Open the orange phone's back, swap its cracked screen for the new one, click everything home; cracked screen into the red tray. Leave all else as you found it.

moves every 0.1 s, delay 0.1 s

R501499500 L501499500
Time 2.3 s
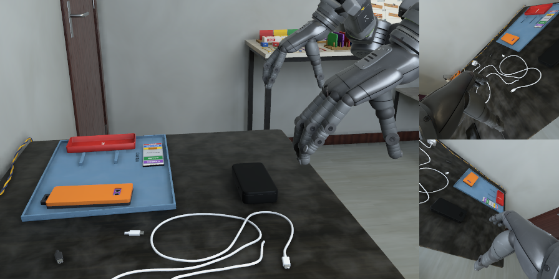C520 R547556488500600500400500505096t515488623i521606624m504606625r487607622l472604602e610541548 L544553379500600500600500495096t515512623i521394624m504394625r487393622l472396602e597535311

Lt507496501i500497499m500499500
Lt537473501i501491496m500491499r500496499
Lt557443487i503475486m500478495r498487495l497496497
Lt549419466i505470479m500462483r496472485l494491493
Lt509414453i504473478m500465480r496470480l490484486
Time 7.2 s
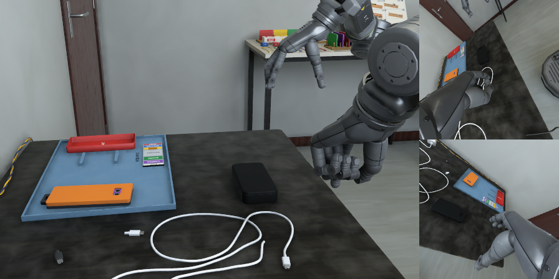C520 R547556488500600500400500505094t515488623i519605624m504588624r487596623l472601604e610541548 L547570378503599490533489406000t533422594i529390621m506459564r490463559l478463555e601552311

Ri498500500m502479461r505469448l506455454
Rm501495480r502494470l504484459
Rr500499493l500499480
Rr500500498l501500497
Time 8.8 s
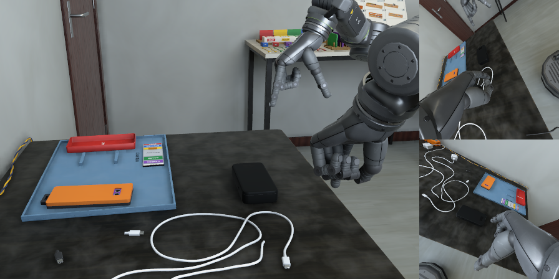C520 R548561474517595473401516493072t515488623i515606624m506544574r490540566l478539560e609542547 L547570378503599490533489406000t533422594i529390621m506459564r490463559l478463555e601552311

R497497470475499489500e497505497
R495493471473501489500e496506496
R491489472470503488500e496506496
R487486474468505487500e497506496
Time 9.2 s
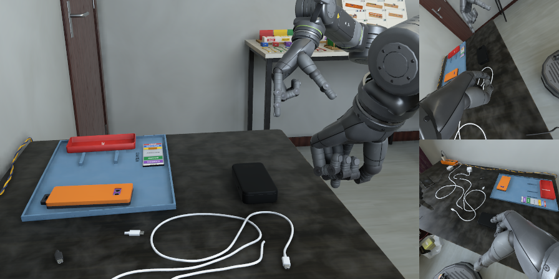C520 R547560461531577444405527485072t515488623i515606624m506544574r490540566l478539560e607544545 L547570378503599490533489406000t533422594i529390621m506459564r490463559l478463555e601552311

R481481479467508487500e496506495
R474477484465512486500e496507495
R467474491464516483500e496509495
R460470498461520477500e495509494
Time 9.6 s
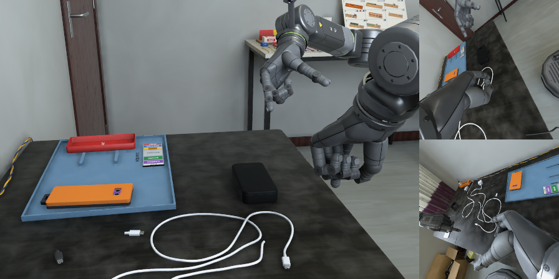C520 R540552451535537414410537479072t515488623i515606624m506544574r490540566l478539560e606547544 L547570378503599490533489406000t533422594i529390621m506459564r490463559l478463555e601552311

R454465507456523470500e495510493
R450465517452524463500e496512492 L501499500
R446471527449524458500e496513491
R446483533448522454500
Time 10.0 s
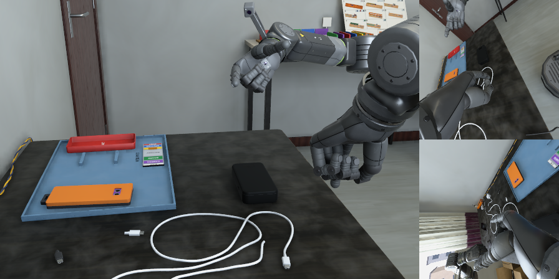C520 R520536452508473404423560477072t515488623i515606624m506544574r490540566l478539560e604550541 L547570378503599490533489406000t533422594i529390621m506459564r490463559l478463555e601552311

R455497528452517455500
R468507518457510458500
R478513509461506462500e497515491
R482518506461504463500e497518489
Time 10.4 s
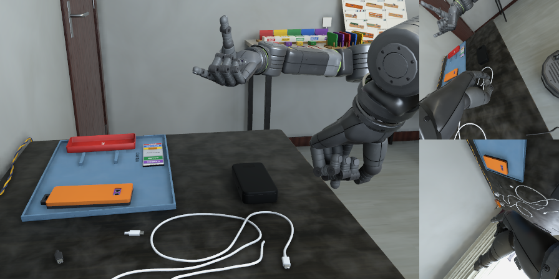C520 R499532464455432442459573446072t515488623i515606624m506544574r490540566l478539560e603555537 L547570378503599490533489406000t533422594i529390621m506459564r490463559l478463555e601552311

R484521505460504464500e498517489
R483519508458505465500e497513489
R476506517456511468500e493508487
R467485532459519476500
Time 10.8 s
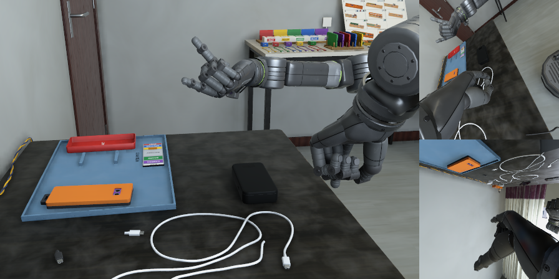C520 R490541468419444482487547413072t515488623i515606624m506544574r490540566l478539560e602561534 L547570378503599490533489406000t533422594i529390621m506459564r490463559l478463555e601552311

R464468543464526483500
R469464547468528487500
R478468545470527488500
R486474542470526487500e482482486
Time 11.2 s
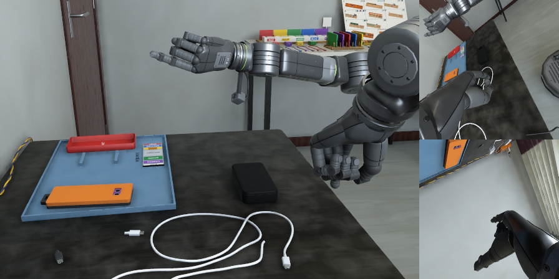C520 R476533485409473532466504406072t515488623i515606624m506544574r490540566l478539560e596559528 L547570378503599490533489406000t533422594i529390621m506459564r490463559l478463555e601552311

R493479538470524487500e483479486
R499484532470523487500e484479486
R505488525471522488500e485480484
R509496519472521486500e486480484
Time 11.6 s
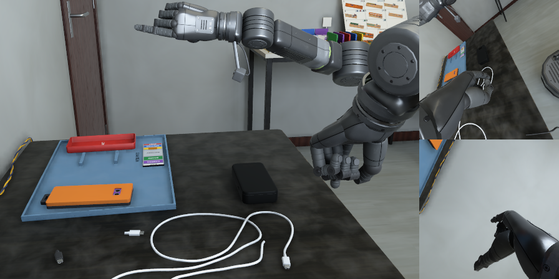C520 R472527501424510564435478427072t515488623i515606624m506544574r490540566l478539560e589551522 L547570378503599490533489406000t533422594i529390621m506459564r490463559l478463555e601552311

R511509512470518483500e489480487
R509529504469512481500e493483492
R506543498471506481500e497489497
R505546496474503483500e499492500
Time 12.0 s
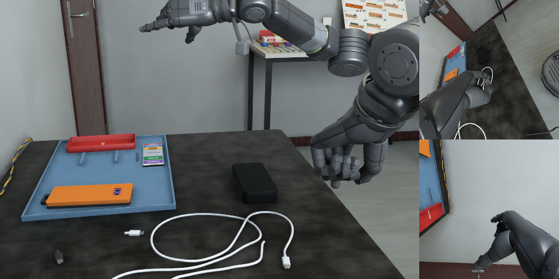C520 R476533506448553567415472456072t515488623i515606624m506544574r490540566l478539560e585544518 L547570378503599490533489406000t533422594i529390621m506459564r490463559l478463555e601552311

R506543495476503485500e500494501
R508537495477504486500e500494501
R509532495478505487500e499495501
R510528496479505487500e499495501
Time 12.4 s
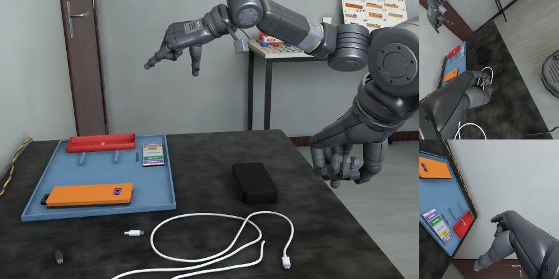C520 R478552503466582546407479469072t515488623i515606624m506544574r490540566l478539560e585541518 L547570378503599490533489406000t533422594i529390621m506459564r490463559l478463555e601552311

R510523496481505489500e500495501
R510518496483505490500e500495501
R510516496485505491500e500496500
R509513496487505492500e499498499
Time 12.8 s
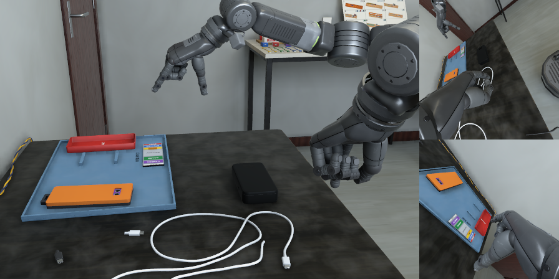C520 R483563501484596524403488480072t515488623i515606624m506544574r490540566l478539560e586539519 L547570378503599490533489406000t533422594i529390621m506459564r490463559l478463555e601552311

R508509497488504493500e500497499
R507508497489504494500e499498499
R506505498491504495500e499497499
R505504498493503496500e499498499
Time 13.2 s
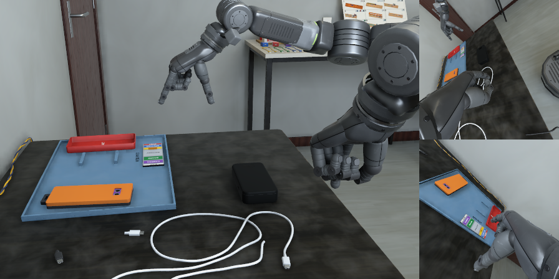C520 R486568499495600508401496488072t515488623i515606624m506544574r490540566l478539560e586538520 L547570378503599490533489406000t533422594i529390621m506459564r490463559l478463555e601552311

R504502499495502497500
R503501500
hold
R502499500
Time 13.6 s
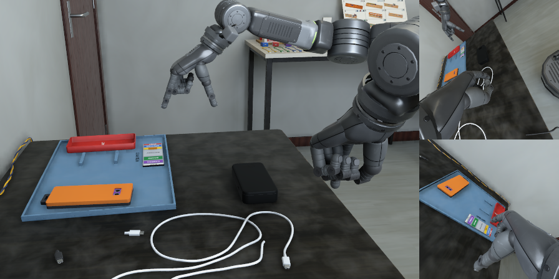C520 R487570498500600500400500491072t515488623i515606624m506544574r490540566l478539560e586538520 L547570378503599490533489406000t533422594i529390621m506459564r490463559l478463555e601552311

R502499500500500500500
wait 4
R502498500
hold
hold
hold
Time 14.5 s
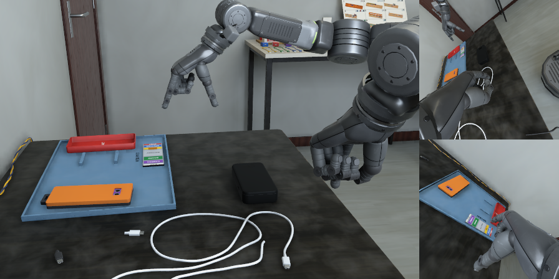C520 R488570498500600500400500491072t515488623i515606624m506544574r490540566l478539560e586538520 L547570378503599490533489406000t533422594i529390621m506459564r490463559l478463555e601552311

hold
B500497502
B499492506
B499485510
L501498502500500500500 B498479514
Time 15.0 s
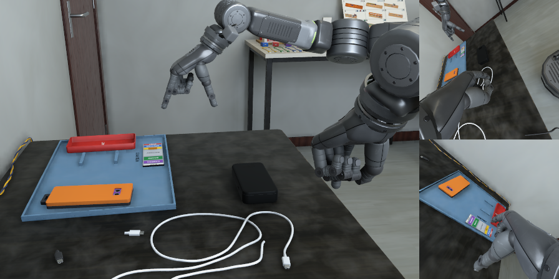C520 R487570497500600500401500490072t515488623i515606624m506544574r490540566l478539560e585538521 L548570378504599490534490406000t533422594i529390621m506459564r490463559l478463555e602552312

B498474517
B498469521
B498464525
B497459528
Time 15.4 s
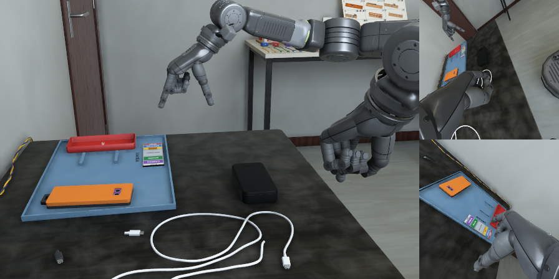C520 R485570499500600500401500484072t515488623i515606624m506544574r490540566l478539560e582538527 L552570384504599490539490408000t533422594i529390621m506459564r490463559l478463555e609552320

B497454531
B497450534
B497446537
B497442539
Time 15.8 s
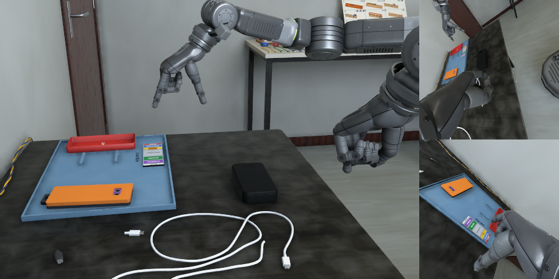C520 R481569501500600500403500475072t515488623i515606624m506544574r490540566l478539560e575538538 L559570393505599491548490413000t533422594i529390621m506459564r490463559l478463555e621552333

L501499501 B497438542
B497436544
B497434545
B497430548
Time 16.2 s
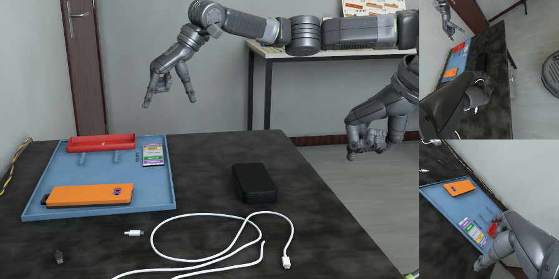C520 R475570503500600500407500463072t515488623i515606624m506544574r490540566l478539560e564538551 L566570406506599492558490419000t533422594i529390621m506459564r490463559l478463555e635552354

B497428549
B496427550
B496426550
B497427550
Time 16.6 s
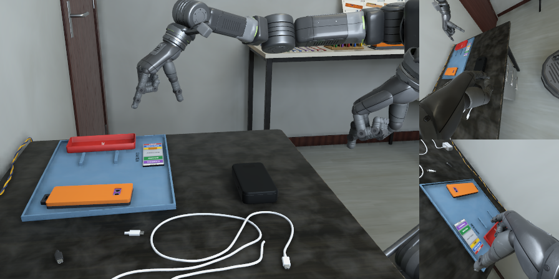C520 R467570504500600500414500449072t515488623i515606624m506544574r490540566l478539560e548538565 L572570421507599493570490429000t533422594i529390621m506459564r490463559l478463555e648552380

B497425551
B497427550
B497426550
B497429549
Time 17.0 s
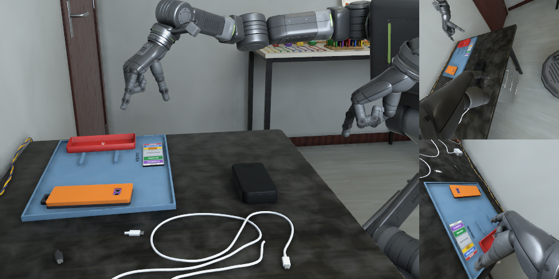C520 R460570504500600500423500437072t515488623i515606624m506544574r490540566l478539560e531538576 L576570438508599494580489440000t533422594i529390621m506459564r490463559l478463555e657553409

B497429549
B497432547
B497435544
B497438542
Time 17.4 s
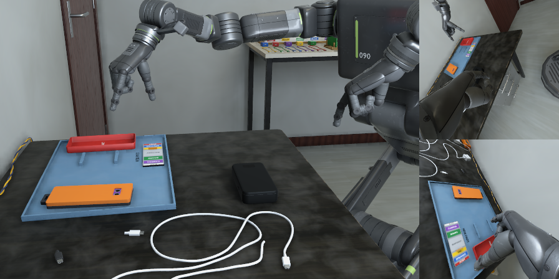C520 R453570503500600500432500426072t515488623i515606624m506544574r490540566l478539560e513538585 L577570455509599495587489452000t533422594i529390621m506459564r490463559l478463555e662552438

B497441540
B497444538
B497449535
B497453532
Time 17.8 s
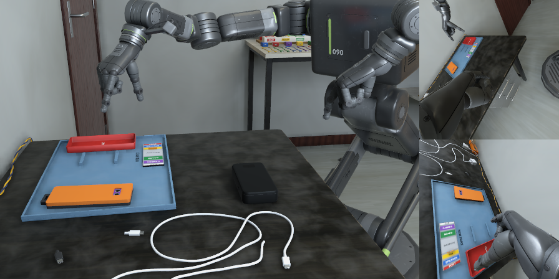C520 R447570502500600500442500419072t515488623i515606624m506544574r490540566l478539560e496538590 L576570468510599496592489463000t533422594i529390621m506459564r490463559l478463555e662552462

B497458529
B497463525
B498467522
B498473518
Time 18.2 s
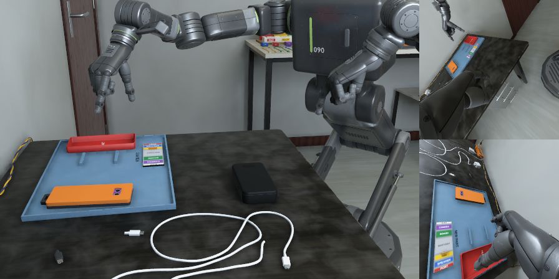C520 R443570501500600500449500414072t515488623i515606624m506544574r490540566l478539560e484538593 L575570478510599497595489471000t533422594i529390621m506459564r490463559l478463555e661552480

B498478515
B499484511
B499489508
hold
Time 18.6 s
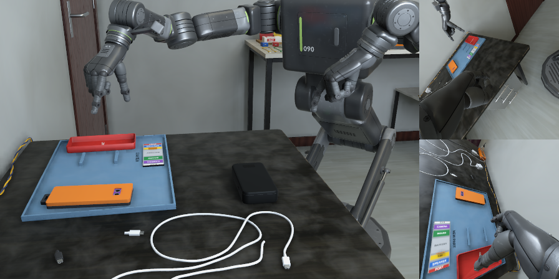C520 R441570500500600500452500412072t515488623i515606624m506544574r490540566l478539560e477538594 L573570483510599497596489475000t533422594i529390621m506459564r490463559l478463555e659552489

B501495505
B503488511
B505477522
B508467531
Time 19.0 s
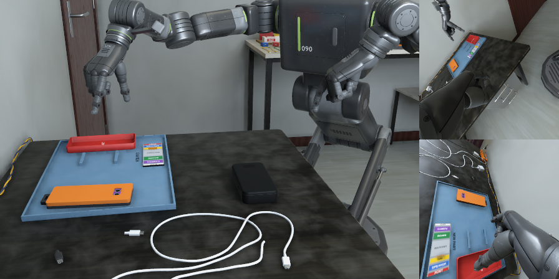C520 R442569497500600500455500411072t515488623i515606624m506544574r490540566l478539560e475538593 L574570483510599498597490477000t533422594i529390621m506459564r490463559l478463555e659552492

B511457541
B513449548
B515443554
B516439558
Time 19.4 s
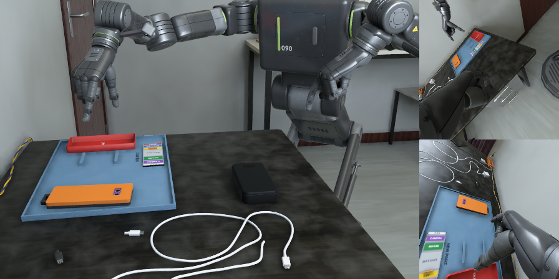C520 R438570485500600500466500406072t515488623i515606624m506544574r490540566l478539560e461538585 L572570488510599499599490490000t533422594i529390621m506459564r490463559l478463555e655552506

B517437561
B517436562
B518435562
B517437560
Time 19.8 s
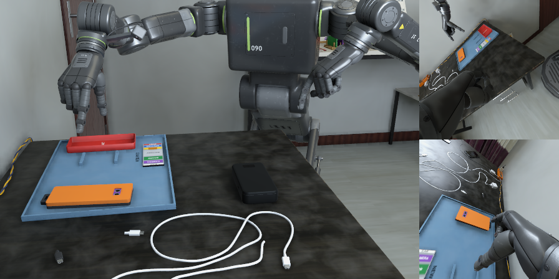C520 R438570466500600500484500401072t515488623i515606624m506544574r490540566l478539560e442538569 L568570494510599501599490508000t533422594i529390621m506459564r490463559l478463555e648552527

B516441556
R501498501 B514447551
B512455543
B509462536
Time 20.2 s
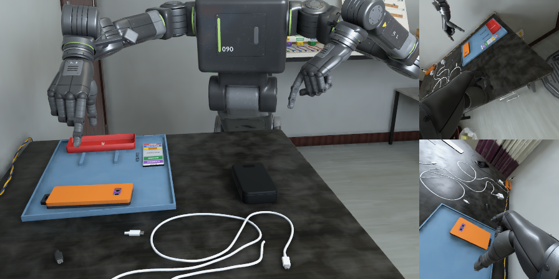C520 R439570450500600500500500400072t515488623i515606624m506544574r490540566l478539560e427538551 L563570498510599503596489524000t533422594i529390621m506459564r490463559l478463555e636552544

B507471528
B504482518
B502492507
hold
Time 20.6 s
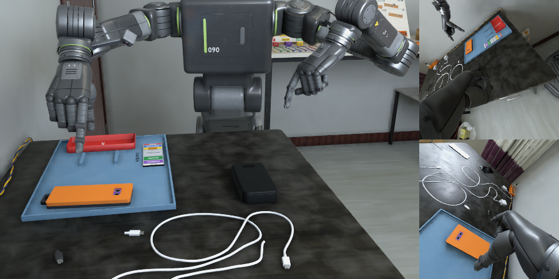C520 R441570442500600500508500400072t515488623i515606624m506544574r490540566l478539560e421538541 L561570500510599503594489531000t533422594i529390621m506459564r490463559l478463555e630552553

hold
hold
hold
hold
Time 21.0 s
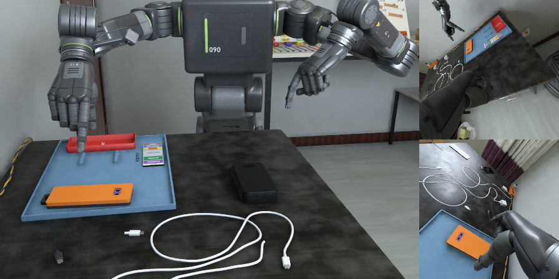C520 R442569443500600500508500400072t515488623i515606624m506544574r490540566l478539560e420538541 L562570500510599503594490531000t533422594i529390621m506459564r490463559l478463555e630552553

hold
hold
R501512501t500502501i500498501
R501527500t500507502i500493502
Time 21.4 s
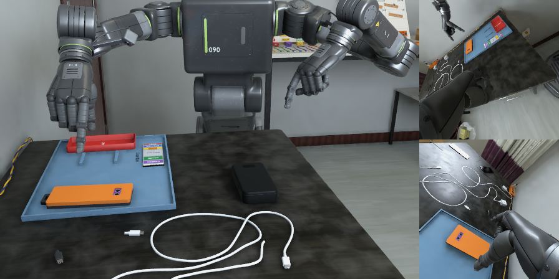C520 R441570442500600500508500400072t515488623i515606624m506544574r490540566l478539560e420538541 L562570500510599503594489531000t533422594i529390621m506459564r490463559l478463555e630552553

R501542500t500512501i500488501
R502545499t500513500i500489500
R502539500500501500500t500509500i500492499
R502528500t500505500i499492499
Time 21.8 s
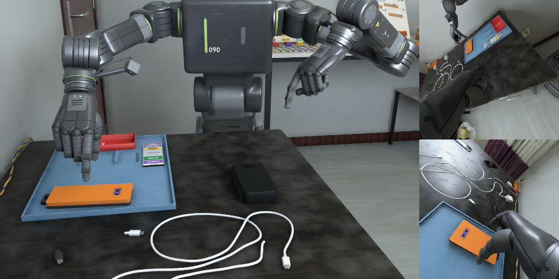C520 R442586442500600500508500400052t515500624i515591625m506544574r490540566l478539560e421545542 L562570500510599503594489531000t533422594i529390621m506459564r490463559l478463555e630552553

R502514501
R501505501t500502498i500496500
Rt500502500i501494500
Rt501520499i502479498m500500497r500500498l501500498
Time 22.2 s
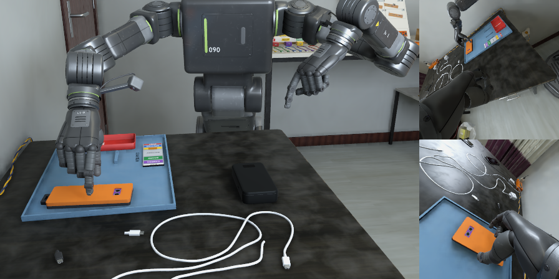C520 R442592442500600500507500400044t515505624i515584625m506544574r490540566l478539560e422549542 L562570500510599503594490531000t533422594i529390621m506459564r490463559l478463555e630552553

Rt500504500i500501500m500500499r499500500l501500500
Rm500500501r500500501
Rr500500501l500500501
Rm500500501
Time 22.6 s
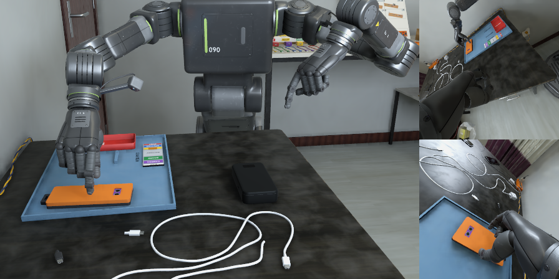C520 R442592442500600500507500400037t515511624i515582625m506543574r490540566l479539560e422549542 L562570500510599503594489531000t533422594i529390621m506459564r490463559l478463555e630552553

hold
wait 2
R500505501
R501510501
R501511501
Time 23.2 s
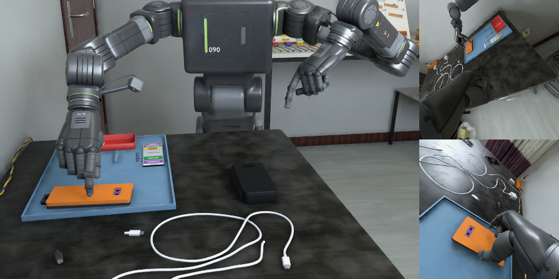C520 R443593442500600500507500400039t515510624i515584625m506544574r490540566l479539560e422549542 L562570500510599503594490531000t533422594i529390621m506459564r490463559l478463555e630552553

R501507501
R500503501
hold
Rt500504500i500497500
Rt500506500i500494500
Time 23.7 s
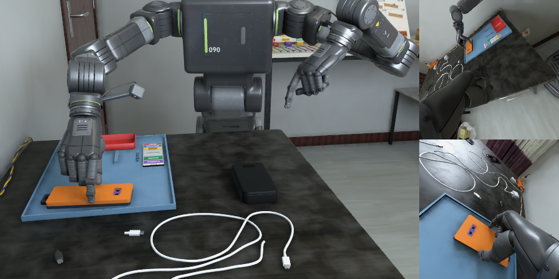C520 R443596442500600500507500400039t515510624i515584625m506544574r490540566l479539560e423551542 L562570500510599503594490531000t533422594i529390621m506459564r490463559l478463555e630552553

hold
Ri500494500
Ri500495500
Rt500504500i500495500
Ri501500500
Ri501496500
Rt502515498i502485498m500500497r500500498l500500498
Rt502525495i503474495r500500497
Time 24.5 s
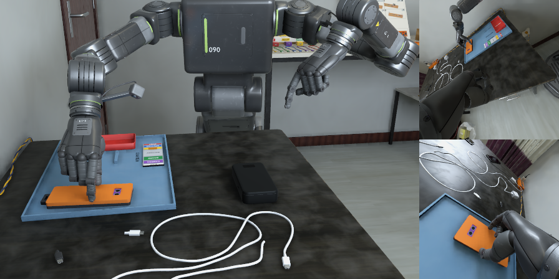C520 R443596442500600500507500400033t515514625i515580625m506544574r490540566l479539560e423551542 L562570500510599503594490531000t533422594i529390621m506459564r490463559l478463555e629552553

Rt502529493i503470493m500500497r500500497l501500497
Rm500500497r500500497
Rm500500497r500500497l501501498
Rm500500497r500500497l500500498
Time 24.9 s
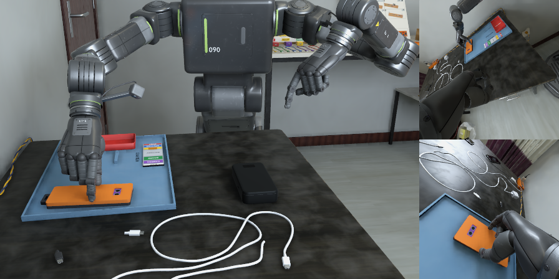C520 R443596441500600500507500400033t515514624i515579625m506544570r490540562l479539557e423551542 L562570500510599503594490531000t533422594i529390621m506459564r490463559l478463555e629552553

Rm500500497r500500497l500500498
hold
Rm500500497r500501497l500501498
hold
R499498502m500500497l500501498
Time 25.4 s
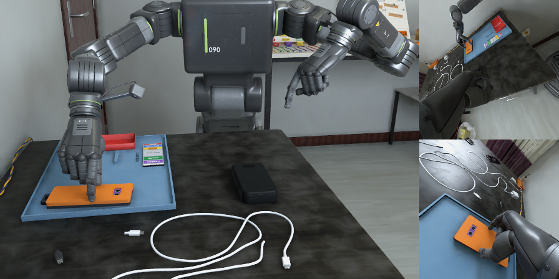C520 R443596441500600500507500400033t515514624i515579625m506544566r490540559l479540554e423551542 L562570500510599503594490531000t533422594i529390621m506459564r490463559l478463555e629552553

R499494502
R500486502500499500500m500501498r500501499l500501498
R502476502
R510476508499494500500e493491502
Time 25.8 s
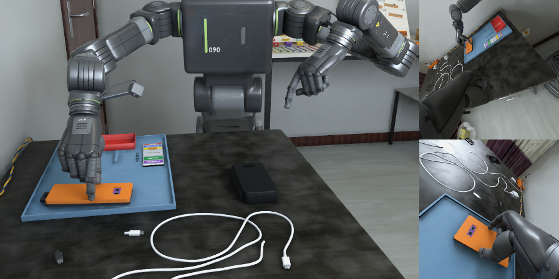C520 R443594442500600500507501400033t515514624i515579625m506544563r490541557l478541552e422550542 L562570500510599503594489531000t533422594i529390621m506459564r490463559l478463555e630552553

R522485518500488500500r499501499e489497506
R530495526500482500500
R534498528500480499500
R534499528500480499500
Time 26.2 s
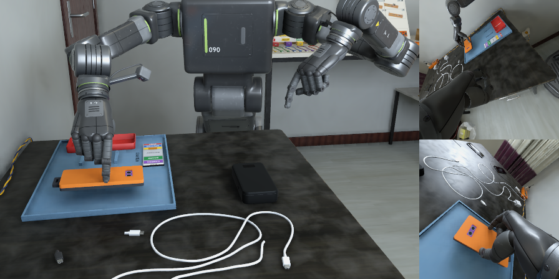C520 R450588448500600500522500402033t515514624i515579625m506545562r490542556l478542551e418549544 L562570500510599503594490531000t533422594i529390621m506459564r490463559l478463555e630552553

R535498528500480500500
R534499529501480500500
R534498528501480500500
R534498528500480499500
